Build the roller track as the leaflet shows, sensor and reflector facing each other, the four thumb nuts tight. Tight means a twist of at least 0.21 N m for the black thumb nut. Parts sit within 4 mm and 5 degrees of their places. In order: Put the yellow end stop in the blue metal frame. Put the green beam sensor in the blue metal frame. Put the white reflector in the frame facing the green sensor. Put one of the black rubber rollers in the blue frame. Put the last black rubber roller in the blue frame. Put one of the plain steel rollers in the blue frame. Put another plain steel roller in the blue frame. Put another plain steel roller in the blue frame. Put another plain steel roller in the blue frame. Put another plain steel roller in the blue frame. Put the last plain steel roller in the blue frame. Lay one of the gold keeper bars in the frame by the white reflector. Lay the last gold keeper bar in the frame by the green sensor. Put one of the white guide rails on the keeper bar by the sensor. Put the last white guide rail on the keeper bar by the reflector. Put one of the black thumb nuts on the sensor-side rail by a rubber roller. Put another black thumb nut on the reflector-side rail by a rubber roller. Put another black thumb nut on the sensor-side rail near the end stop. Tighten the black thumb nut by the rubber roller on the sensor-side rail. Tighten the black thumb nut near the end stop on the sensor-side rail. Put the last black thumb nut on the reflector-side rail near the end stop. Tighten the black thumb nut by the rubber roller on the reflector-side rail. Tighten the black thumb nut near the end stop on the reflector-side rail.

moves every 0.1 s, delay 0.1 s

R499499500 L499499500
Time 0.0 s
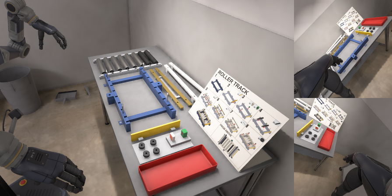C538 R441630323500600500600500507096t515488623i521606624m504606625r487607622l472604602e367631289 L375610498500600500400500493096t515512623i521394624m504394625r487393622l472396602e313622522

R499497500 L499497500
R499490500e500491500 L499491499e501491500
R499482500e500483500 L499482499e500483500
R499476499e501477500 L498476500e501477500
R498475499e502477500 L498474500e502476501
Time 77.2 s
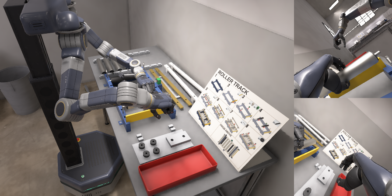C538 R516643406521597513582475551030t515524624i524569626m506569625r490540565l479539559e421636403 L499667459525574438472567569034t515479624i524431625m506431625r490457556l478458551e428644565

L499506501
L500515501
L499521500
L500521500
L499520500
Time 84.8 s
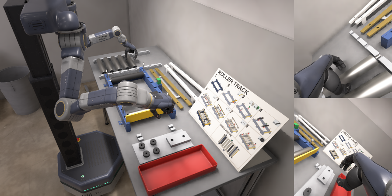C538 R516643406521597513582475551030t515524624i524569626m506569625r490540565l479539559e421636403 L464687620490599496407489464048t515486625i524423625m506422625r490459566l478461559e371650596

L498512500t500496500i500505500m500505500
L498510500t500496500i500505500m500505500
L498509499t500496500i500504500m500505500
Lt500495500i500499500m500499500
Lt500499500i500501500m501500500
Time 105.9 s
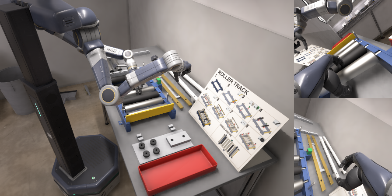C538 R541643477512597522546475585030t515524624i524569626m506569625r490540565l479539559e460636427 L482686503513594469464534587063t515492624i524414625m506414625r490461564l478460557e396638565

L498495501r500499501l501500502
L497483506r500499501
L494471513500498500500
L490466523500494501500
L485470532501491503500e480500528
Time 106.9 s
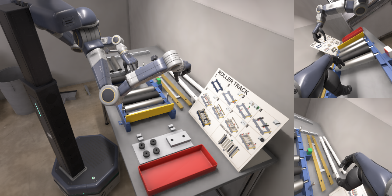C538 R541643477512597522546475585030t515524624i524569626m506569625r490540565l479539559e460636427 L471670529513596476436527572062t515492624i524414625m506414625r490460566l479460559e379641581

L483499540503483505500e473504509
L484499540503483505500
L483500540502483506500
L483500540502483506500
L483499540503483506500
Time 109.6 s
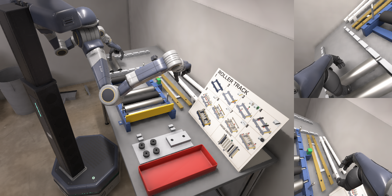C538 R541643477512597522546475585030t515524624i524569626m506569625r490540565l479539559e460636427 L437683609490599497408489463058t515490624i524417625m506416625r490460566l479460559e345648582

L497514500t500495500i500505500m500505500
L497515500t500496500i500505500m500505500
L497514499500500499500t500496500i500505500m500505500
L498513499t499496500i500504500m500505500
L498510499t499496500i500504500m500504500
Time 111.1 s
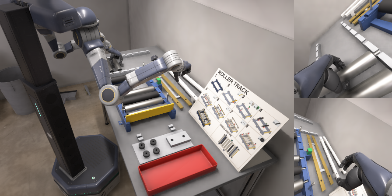C538 R541643477512597522546475585030t515524624i524569626m506569625r490540565l479539559e460636427 L436693609490599496408489463034t515477624i524428625m507428625r490460562l479460556e343651578

L501458496500502499500r500500497l500500498e503489517
L502449490499505499500r500499497l500500498e505486521
L506449481499509497500e507487519
L510456472498513496500r500499498l500499498e509489515
L513466465497516495500e511491511
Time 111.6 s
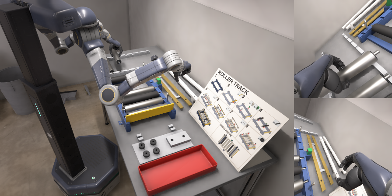C538 R541643477512597522546475585030t515524624i524569626m506569625r490540565l479539559e460636427 L438671603493600496404492473034t515477624i523428625m506429625r490459558l479459553e345646585

L514475463497518495500e511494508
L513482463497518495500t501474492r499499499l500499499e511496505
L513486463497518494500e510497503
L514490463498518494500
L514493463498518494500
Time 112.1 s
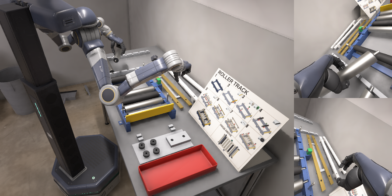C538 R541643477512597522546475585030t515524624i524569626m506569625r490540565l479539559e460636427 L447660583501600492400501506034t515477624i523429625m506429625r490458556l478458551e351643589

L514494463497518494500
L513495463497518494500
L513497463497518494500
L513498464497518495500
L514498464497518495500
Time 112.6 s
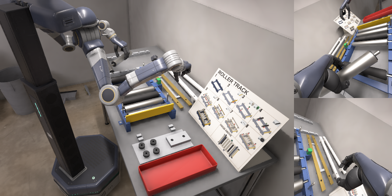C538 R541643477512597522546475585030t515524624i524569626m506569625r490540565l479539559e460636427 L456658563507599486409512539034t515477624i523429625m506429625r490458556l478458551e358643588

L514498463497518494500e520495500
L513498463497518494500e521494499
L513498464498517494500e523494496
L514498464497517494500e525494494
L514498463497518494500e527493493
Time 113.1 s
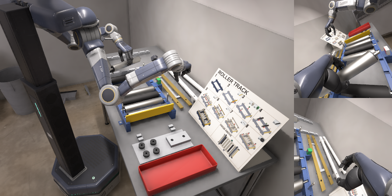C538 R541643477512597522546475585030t515524624i524569626m506569625r490540565l479539559e460636427 L465658543511597479429523566034t514477624i523429625m506429625r490458556l478458551e370640588

L514499464497518494500e528492491
L513499464497517494500
L512502467498516494500
L511507470498515495500
L508514478498511496500
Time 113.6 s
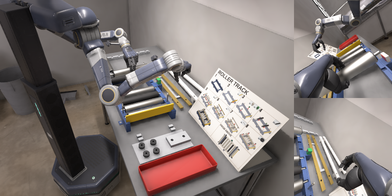C538 R541643477512597522546475585030t515524624i524569626m506569625r490540565l479539559e460636427 L474660522512595470459532585034t514477624i523429625m506429625r490458556l478458551e387636580

L504520487499506498500
L500516494500503499500
hold
L498499500
hold
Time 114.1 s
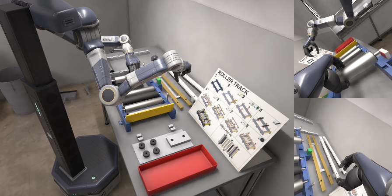C538 R541643477512597522546475585030t515524624i524569626m506569625r490540565l479539559e460636427 L476667518512594468465534587034t514478624i523429625m506429625r490458556l478458551e390637577

hold
L499504500
L499512500499499500500
L498518500
L497521501
L498521500500499500500
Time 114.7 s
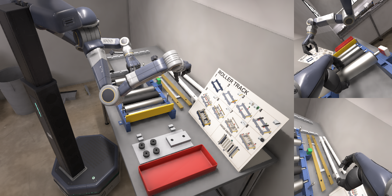C538 R541643477512597522546475585030t515524624i524569626m506569625r490540565l479539559e460636427 L476672518512594468464535587034t514478624i523429625m506429625r490458556l478458551e389638575

L499519500e500502497
L498516500
L498513500500500500500
L498510500
L499508501
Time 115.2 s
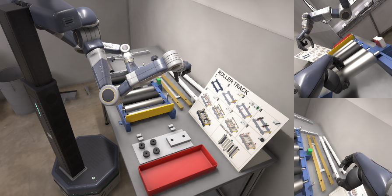C538 R541643477512597522546475585030t515524624i524569626m506569625r490540565l479539559e460636427 L476683518512594468464535586034t514478624i523429625m506429625r490458556l478458551e388640573

L499504500
L498501500
hold
hold
Lt502476493i500512497m500512495r500499499
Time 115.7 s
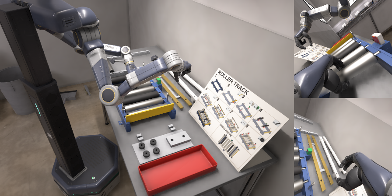C538 R541643477512597522546475585030t515524624i524569626m506569625r490540565l479539559e460636427 L476686518512594468463534586034t514478624i523429625m506429625r490458556l478458551e388641572

Lt501489498i500505499m500506498
Lt500501500i499500500m500499500r500501500
Lt500501500i499498500m500498500r500501501
Lt500502500i500497500m500497500
Lt500502500i500496500m500496500
Lt500509500i500491500m500491500r500500502l500501501
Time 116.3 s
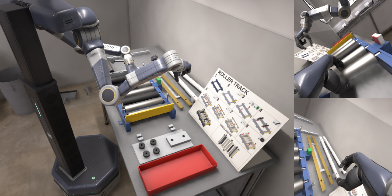C538 R541643477512597522546475585030t515524624i524569626m506569625r490540565l479539559e460636427 L476685518512594467463535586040t514481625i523426625m506426625r490458556l478458551e388641572

Lt501511500i500489500m500489500r500501506l501502505
Ll500501503
L499501499i501496500r500500503l501502505
Lt500501500m500499500r500500502l501501504
Lr500500502
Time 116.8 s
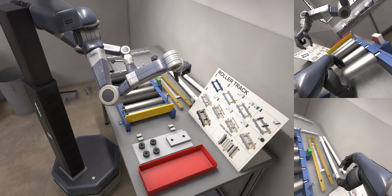C538 R541643477512597522546475585030t515524624i524569626m506569625r490540565l479539559e460636427 L476686518512594468463534586062t515492625i524415626m506415625r490459562l478461556e388641572

Lr500500502l500500502
Lr500500502
L497492503
L496478508
L493469516500498501500r500500501
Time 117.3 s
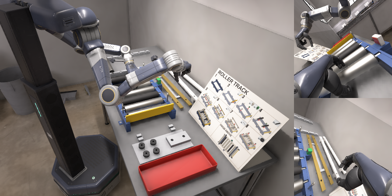C538 R541643477512597522546475585030t515524624i524569626m506569625r490540565l479539559e460636427 L475684519512594468463535586062t515492625i524415626m506415625r490459565l478461559e388641572

L488467525501493503500
L483473531502488504500e476501522
L480485533503485505500
L480494532503483507500
L481498532503483507500
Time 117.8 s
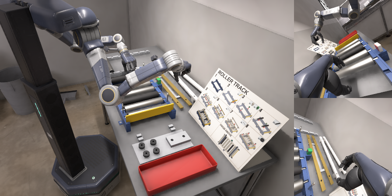C538 R541643477512597522546475585030t515524624i524569626m506569625r490540565l479539559e460636427 L468671534511596473445529579062t515492625i524415626m506415625r490459566l478461559e377642582

L481499532503483507500
L481499532503483507500
L481499532503483506500
L481500532504483506500e478504503
L481500532504483507500e480502503
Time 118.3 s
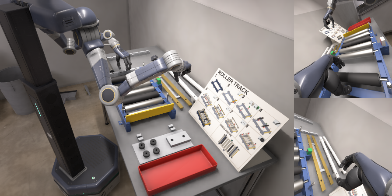C538 R541643477512597522546475585030t515524624i524569626m506569625r490540565l479539559e460636427 L457671552507598481420517557062t515492625i524415626m506415625r490459566l478461559e362646583

L481499532503483507500e482502501
L481499532503483507500
L481499532504483506500
L481500532504483506500
L481500532503483507500
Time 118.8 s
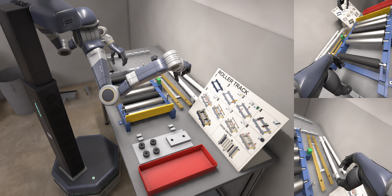C538 R541643477512597522546475585030t515524624i524569626m506569625r490540565l479539559e460636427 L446671571499599489403502525062t515492625i524415626m506415625r490459566l478461559e350648582

L482499532503483507500
L482499532503483507500
L481500532504483506500e491497504
L481500533504483506500e492496505
L481501533503483507500
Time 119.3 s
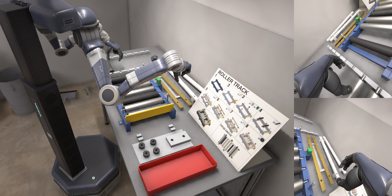C538 R541643477511597522546475585030t515524624i524569626m506569625r490540565l479539559e460636427 L437671587491599492401491496062t515492625i524415626m506415625r490459566l478461559e345648582

L481503531503483507500
L481509529503484506500
L482515525503486505500
L484521518502490504500
L488525509502495502500
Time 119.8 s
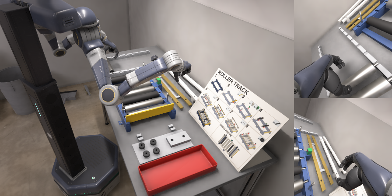C538 R541643477512597522546475585030t515524624i524569626m506569625r490540565l479539559e460636427 L426677603482598492408480465062t515492625i524415626m506415625r490459566l478461559e341649580

L492520502501498501500
L496509500
hold
L499500500
hold
L498502499t500496500i500505500m500505500
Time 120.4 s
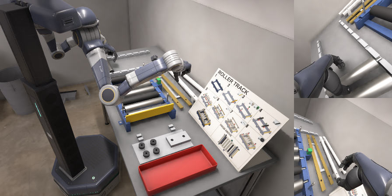C538 R541643477512597522546475585030t515524624i524569626m506569625r490540565l479539559e460636427 L424683604481598493409480464062t515492625i524415626m506415625r490459566l478461559e340651577

L496508499
L495512500499500500500t500496500i500505500m500505500
L495514499t500496500i500505500m500505500e496502495
L496514499t500496500i500505500m500505500
L496513499t500496500i500505500m500505500
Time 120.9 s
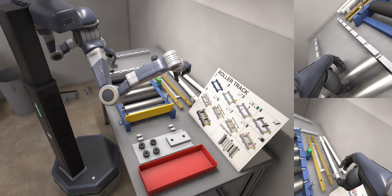C538 R541643477512597522546475585030t515524624i524569626m506569625r490540565l479539559e460636427 L422689604481598492409479464048t515486625i524423626m506423625r490459566l478461559e338653573

L497511499t500496500i500506500m500505500
L496509499t500496500i500506500m500505500
L497506499t500495500i500506500m500505500
Lt500495500i500501500m500501500
Lt500499500
